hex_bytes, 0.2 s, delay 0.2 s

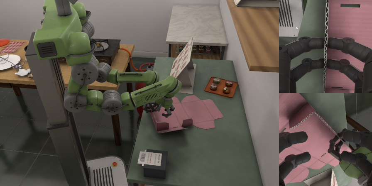R 75 947 1074, -22 92 32, -86 -34 39, 49, tips 18 -32 130, 18 32 131, -18 32 131, -18 -32 131. L 30 1058 1201, -3 100 0, 98 3 21, 0, tips 19 7 131, 18 -6 131, -18 -6 131, -18 8 130. Base. Camera 1098, -2 61 80, 100 4 0

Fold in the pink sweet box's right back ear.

7B28559598FB8E545C9DC800800800800800800800800800800800800800800800800800800FFD800800800800800800800800800800800800800800800
